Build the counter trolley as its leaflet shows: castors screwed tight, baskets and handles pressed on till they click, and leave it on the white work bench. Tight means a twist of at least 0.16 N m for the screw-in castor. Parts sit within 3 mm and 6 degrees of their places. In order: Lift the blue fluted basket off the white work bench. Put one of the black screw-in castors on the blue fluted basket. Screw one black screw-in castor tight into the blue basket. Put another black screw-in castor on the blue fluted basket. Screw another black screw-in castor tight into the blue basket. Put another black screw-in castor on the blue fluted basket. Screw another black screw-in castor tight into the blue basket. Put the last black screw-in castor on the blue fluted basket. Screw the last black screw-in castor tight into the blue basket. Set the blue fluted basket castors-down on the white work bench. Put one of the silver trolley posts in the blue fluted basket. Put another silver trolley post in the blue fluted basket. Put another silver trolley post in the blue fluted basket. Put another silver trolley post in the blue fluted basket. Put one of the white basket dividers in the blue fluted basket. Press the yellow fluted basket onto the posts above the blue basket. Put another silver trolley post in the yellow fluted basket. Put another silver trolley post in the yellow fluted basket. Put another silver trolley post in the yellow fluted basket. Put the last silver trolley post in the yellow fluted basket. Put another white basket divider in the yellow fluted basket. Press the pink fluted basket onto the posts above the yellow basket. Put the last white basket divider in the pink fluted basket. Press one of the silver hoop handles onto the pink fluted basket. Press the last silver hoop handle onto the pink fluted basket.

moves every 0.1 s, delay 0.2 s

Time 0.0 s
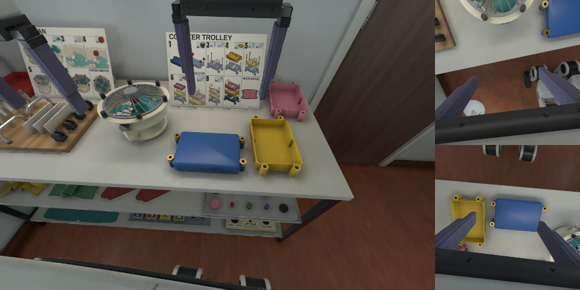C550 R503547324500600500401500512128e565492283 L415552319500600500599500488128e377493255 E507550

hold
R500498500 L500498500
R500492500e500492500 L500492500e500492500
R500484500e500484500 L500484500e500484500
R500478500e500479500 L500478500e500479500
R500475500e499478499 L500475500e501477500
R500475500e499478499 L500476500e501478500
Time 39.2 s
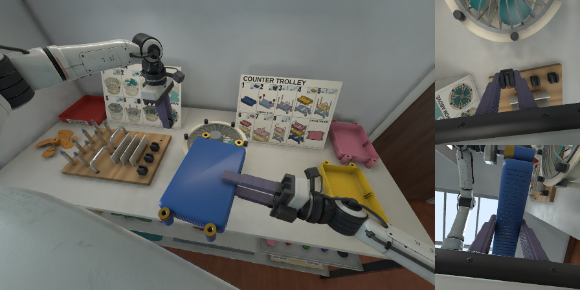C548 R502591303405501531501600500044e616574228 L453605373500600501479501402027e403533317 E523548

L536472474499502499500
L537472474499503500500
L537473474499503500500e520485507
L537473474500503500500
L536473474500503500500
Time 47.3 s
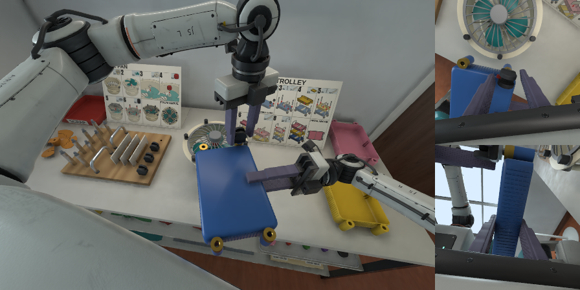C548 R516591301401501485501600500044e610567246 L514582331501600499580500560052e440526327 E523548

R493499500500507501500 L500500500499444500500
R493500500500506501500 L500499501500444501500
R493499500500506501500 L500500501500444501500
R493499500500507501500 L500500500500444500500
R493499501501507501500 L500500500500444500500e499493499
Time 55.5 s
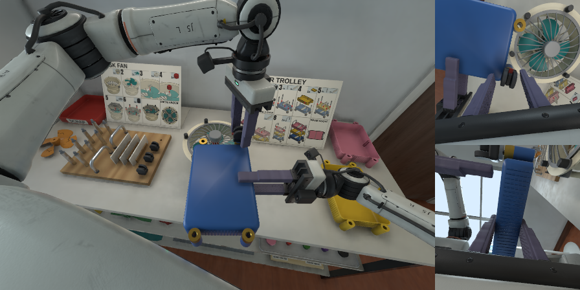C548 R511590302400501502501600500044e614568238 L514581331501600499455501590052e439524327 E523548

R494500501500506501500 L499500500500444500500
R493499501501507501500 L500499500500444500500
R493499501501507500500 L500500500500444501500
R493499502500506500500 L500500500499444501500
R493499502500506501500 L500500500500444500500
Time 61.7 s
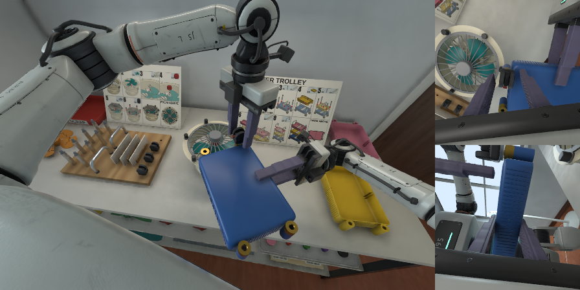C548 R521591302406501467501600500044e601565257 L514582331501600499565499424052e440530327 E523548

R493499499500507501500 L500500500499444500500
R493499499500507501500 L500500500500444501500
R493500499500507501500 L500500500500444501500
R494499499500506501500 L501500500500444500500e499494499
R493499499500506501500 L501500500500444500500
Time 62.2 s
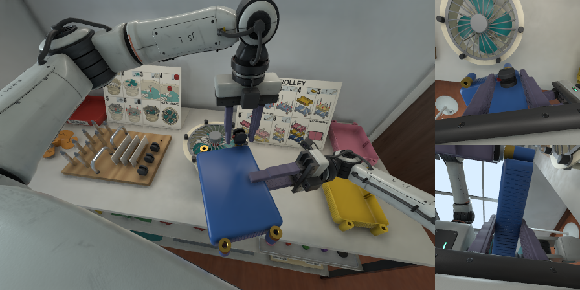C548 R518592302402501480501600500044e607567249 L514583331500600499598500520052e440529327 E523548

R493499499500506501500 L500500500499444500500
R493499499500507501500 L500499500499444500500
R493499500500507501500 L500500500500444500500
R493499500500506501500 L500500500500444501500
R493499500500506500500 L500500500500444501500
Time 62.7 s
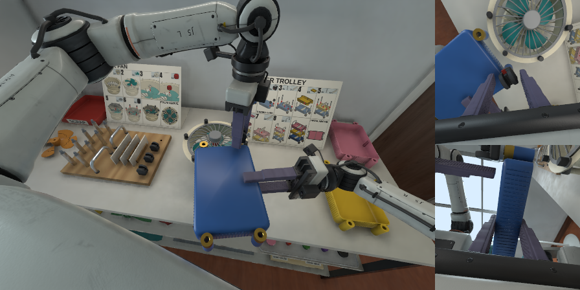C548 R514591301400500493500600499044e612568242 L514582331501600499529501596052e440526327 E523548

R493499501501507500500 L500500501500444500500
R493499501501507501500 L500500500500444500500e498493499
R493499500500506501500 L499500500500444501500
R493499500500506501500 L500500500500444501500
R493500501500507501500 L500500500500444500500
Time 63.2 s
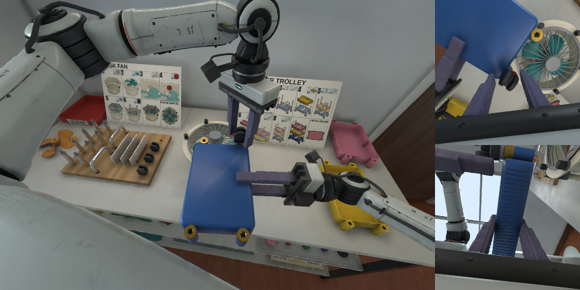C548 R510591302400501506501600500044e614569237 L514582331501600499429501571052e439524327 E523548

R493499502500507501500 L500499500500444500500
R493499501500506501500 L499499500500444500500
R494499501501506501500 L500500500499444500500
R494499502501507501500 L500501500499444501500e500492498
R493499502500507500500e501503495 L499500500500444501500
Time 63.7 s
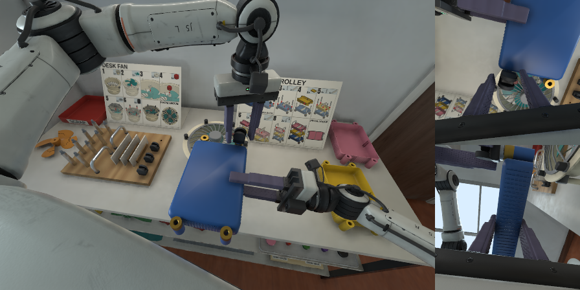C548 R506591303402501519501600499044e616571232 L514582331501600499404501472052e439521326 E523548

R493499502500506500500e500502497 L500499499500444501500
R495499502500504501500 L500500500500457500500
R498499501500502501500 L500500500500479500500
hold
hold
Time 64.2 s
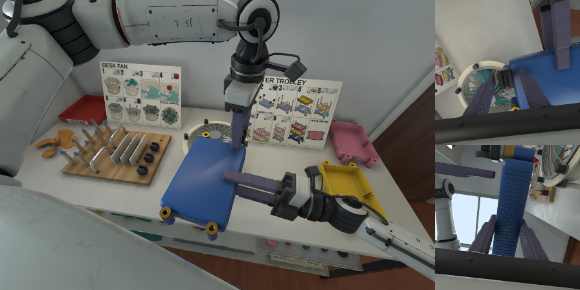C548 R503591304405501530501600499044e616573229 L514582331501600499465500406052e439517325 E523548

L500500500
R500499500501500501500 L500500500500501500464
hold
L500500500500500500500
hold
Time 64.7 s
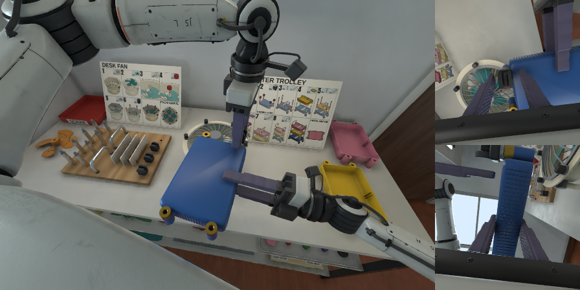C548 R503591304405501530501600500044e616573229 L514582331501600499466499406052e439517325 E523548

hold
hold
R502499500500499501500 L500500498500513500500
R505499499500496501500 L500500499500536500500
R507499499500494500500 L500501499499552500500
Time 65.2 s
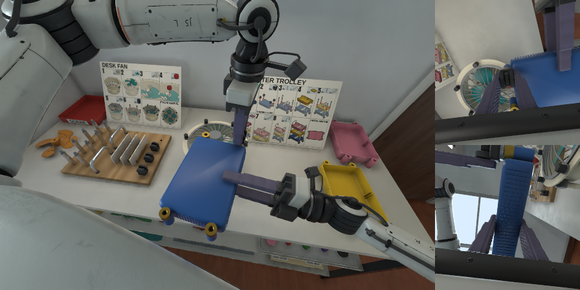C548 R503591304405500530500600500044e616573229 L514582331501600500464500407027e439517325 E523548

R507500499500493500500 L500501499499556500500
R507499499500493501500 L500500499500556500500
R507499499500493501500 L501500498500557500500
R507499499500493500500 L501500498499557500500
R507499500500494500500 L501500498499556499500
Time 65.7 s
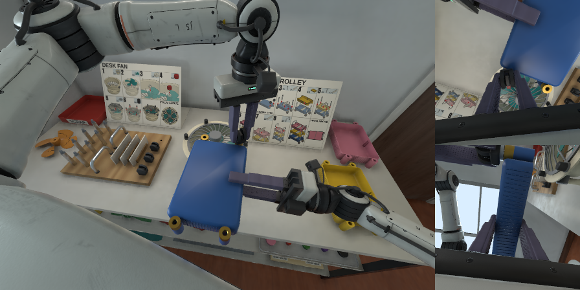C548 R506591302402500518500600500044e616571232 L514582331501600500402501478027e439520326 E523548

R507500500500493500500 L500501498499556500500
R507500500500493500500 L500500498500557500500
R507499500500493500500 L500500498499557500500e501501500
R507499500500494500500 L500500498499557500500
R507499501500494500500 L500500498500556500500
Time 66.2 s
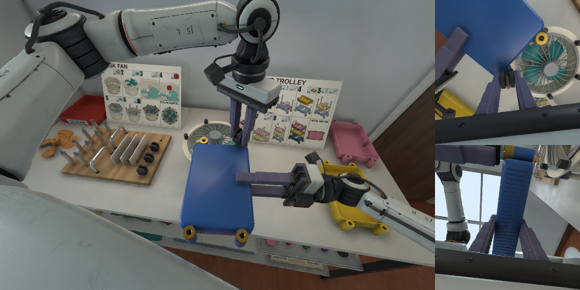C548 R510591301400500504500600500044e615569236 L514582331501600500435501576027e439524327 E523548

R507500501500493500500 L500501498500556500500
R507500501500493500500 L500501498499557500500
R507499501499494501500 L500500498499557500500
R507499501499494500500 L500500498500556500500
R508499502500493500500 L500500499500556500500
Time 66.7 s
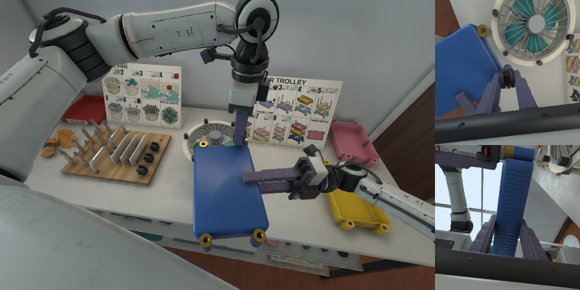C548 R514591301400500491500600500044e612568242 L514582331501600500536500593027e439526327 E523548

R508499502500493500500 L500500499500557500500
R507499502499494501500 L500500499500557500500
R506499502499494501500 L500501499500556500500
R507499502500494500500 L500500499500556500500e500499500
R507499503500494500500 L500500499500557500500
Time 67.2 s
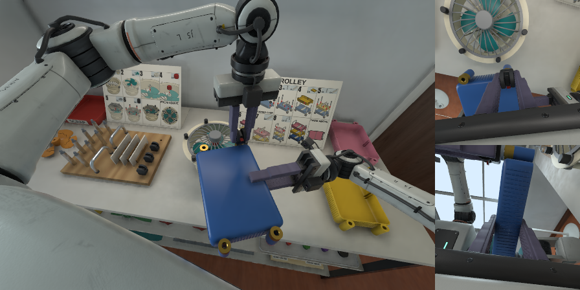C548 R518591301403500477500600500044e608567249 L514582331501600499599499512027e440528327 E523548

R507499503499493501500 L499500499500557500500
R506499502499494501500 L500501499500551500500
R505499503500496500500 L500500500500541500500
R504499502500497500500 L500500499500531500500
R503499501499498501500 L500500499499523500500
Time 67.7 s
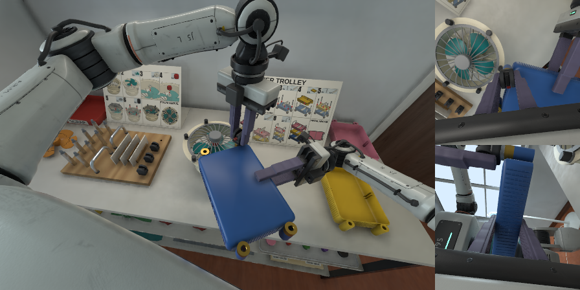C548 R522591302406500465500600500044e601566256 L514583331501600499563499422027e440529327 E523548

R502499501499498501500 L500500499499516500500
L500500499500510500500
R501499501 L500500498500507500500
L500500498499505500500
L500500499499504500500
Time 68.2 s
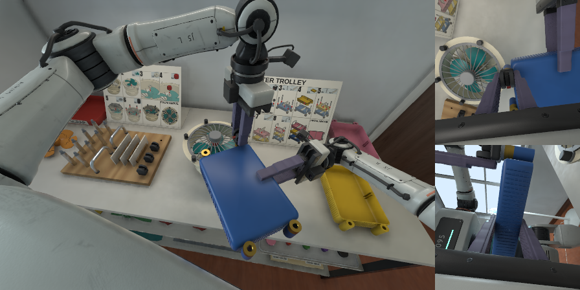C548 R523591303407500462500600500044e599566259 L514583331501600500535499406027e440530327 E523548

hold
hold
hold
L500500498499500500500
L499500498499497500500
hold
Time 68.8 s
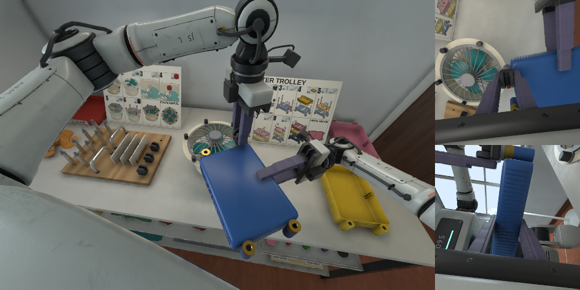C548 R523591303407500463500600500044e599566258 L514583331501600499533499406027e440530328 E523548

L500500499
L501500499500499500500
hold
hold
L500500499500499500525
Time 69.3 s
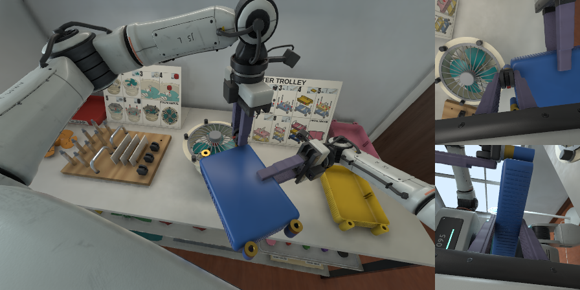C548 R523591302408500461500600500044e598566259 L514583331501600499535499406027e440530327 E523548

hold
hold
hold
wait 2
L500498500
L500492500
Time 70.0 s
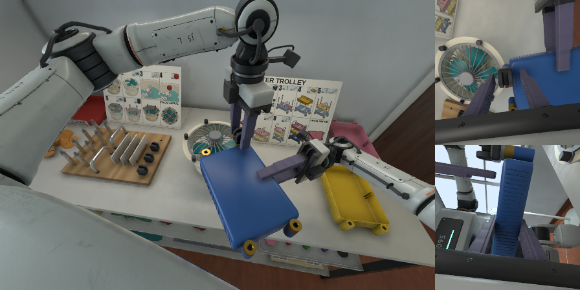C548 R523591303407500462500600499044e598566259 L514583331501600499535499406052e440530327 E523548

L500484501
L498472501500498500500
L493465503500494500500e496472496
L479481510500485500500e481479496
R499499500 L463504518499475500500e465498497
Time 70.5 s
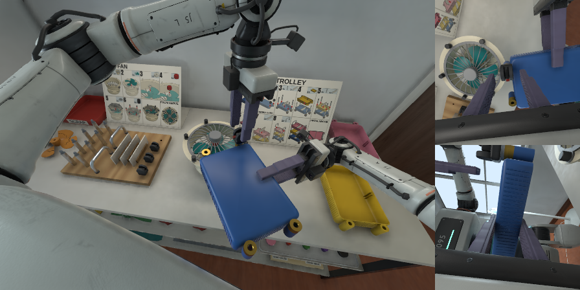C548 R523591303408500462500600499044e598566259 L513573331501600499538499407052e440527327 E523548

R495498499500503500500 L456519522499469500500
R490495497500507500500 L458524521500467501500
R485491495500514501500 L461525519500466501500
R480487494501521502500e536500459 L463525518500466501500
R478486493500525502500e535500453 L464525518500466501500
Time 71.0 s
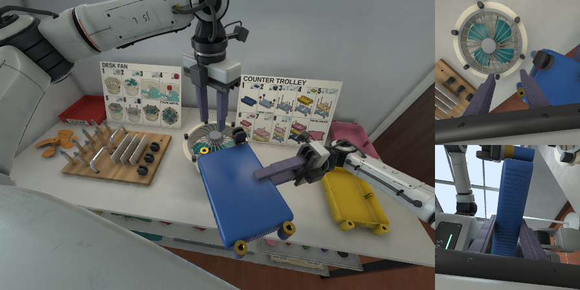C548 R520590302405501470501600500044e602566255 L493579341501600499579499439052e423525325 E523548

R478486492500526502500e528502453 L465525517500466501500
R480486493500525502500 L466524517501466500500
R481487493501522501500 L467524516500466501500
R485489494501515501500 L467524517500466501500
R490493495500509501500 L467525517501466500500
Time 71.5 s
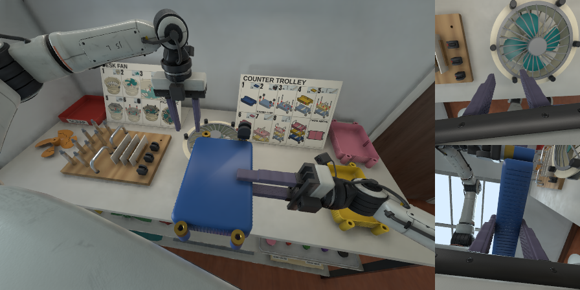C548 R508583299402500518500600500044e619565231 L474592351501600499600499501052e407531320 E523548

R495496497 L467525517501466500500
R498498498501501501500 L466525517500466501500
R500498500 L466526517500466501500
L465527518501467500500
R500499500 L463527518501467500500
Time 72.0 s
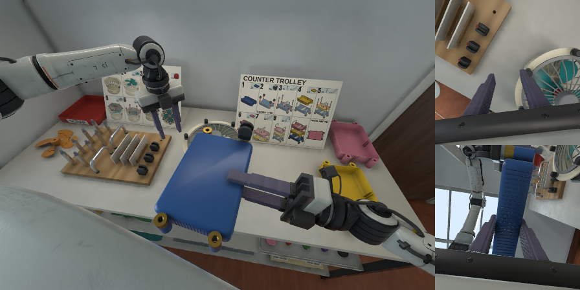C548 R504580297405500530500600501044e621567224 L455606360500600499578501562052e397537314 E523548

L462528519501467500500
L463528519501470501500
L466525517501474501500
L475518512501482500500
R500499500501500502500 L484511507500489500500
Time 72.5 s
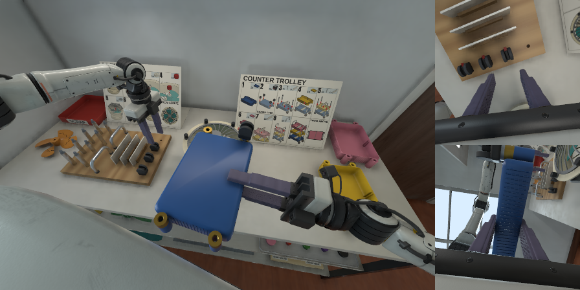C548 R505580297405500530500600501044e621567224 L435622370500600499529501596052e393541310 E523548

L493505504
R500500499500500501500 L499502501501499500500
R499499499
hold
R500499500
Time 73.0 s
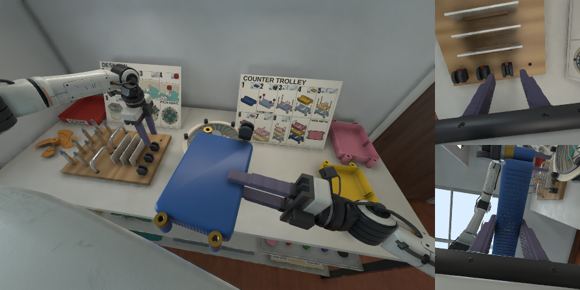C548 R505580297405499531499600501044e620568223 L429626373500600500514500599052e392543309 E523548

hold
L500503500500500500494
L500510500
L500519500
L500528500
L500529500
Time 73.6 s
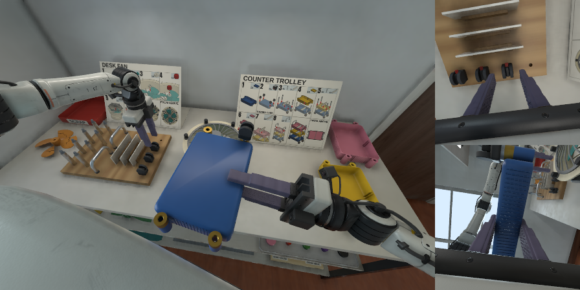C548 R505580297405499530499600501044e620568224 L429629373500600500514500599046e392544310 E523548

L500522500e505504503
L500512501
hold
hold
hold
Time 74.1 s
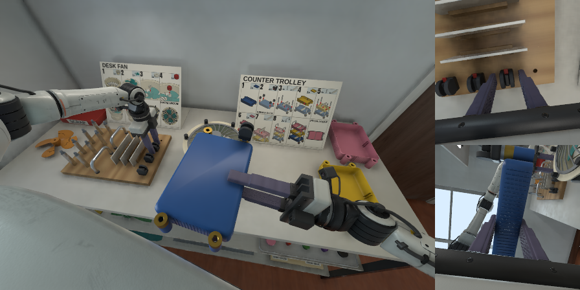C548 R505581297405499531499600501044e620568224 L429641373500600500514500599046e395548311 E523548

L500500500500500501470
hold
L500500500500500500500
hold
hold
hold
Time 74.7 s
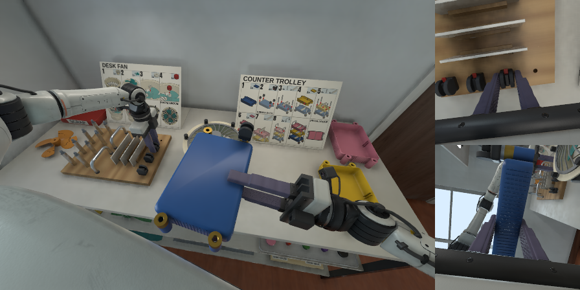C548 R505581297405499530499600501044e620568224 L429641373499600500514500599027e395548311 E523548

L500496499
L500489499
L504478498500493500500
L511467494500482500500
L517461489500474500500
L522462486500470500500
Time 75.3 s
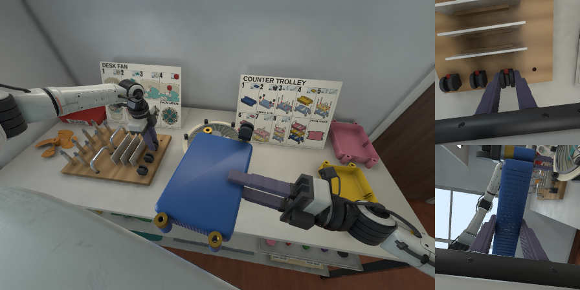C548 R505581297405499530499600501044e620568224 L429636373500600500510500600027e394546310 E523548

L524465485499468500500
L524467485499467500500
L524469485500467500500
L524470485500468500500
L523471485500468500500
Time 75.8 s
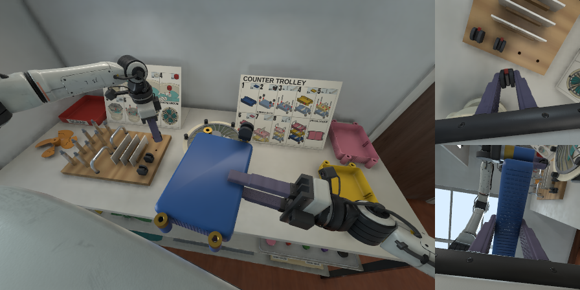C548 R505581297405499530499600501044e620568224 L441616366499600500455500589027e392540310 E523548

L522472485500467500500e506490506
L522474485500467500500
L523474486500468500500
L523474486500468500500
L522474486500467500500
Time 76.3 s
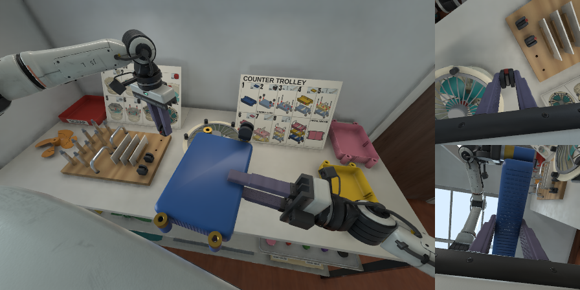C548 R505581297405499530499600501044e620568224 L454600357499600501411499546027e394536312 E523548

L522474486500467500500
L523474485500467500500
L523473485500468500500e515487508
L523473485500468500500e515484507
L524473485500467500500
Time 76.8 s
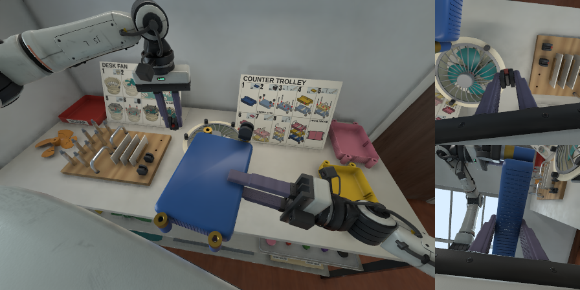C548 R505581297405499530499600501044e620568224 L466585350499600501401499485027e401531316 E523548

L525472485500467500500
L526471484500467499500e521479506
L526470483500467500500e519471502
L527469483501469500500e521464499
L528469483501470500500e521458494
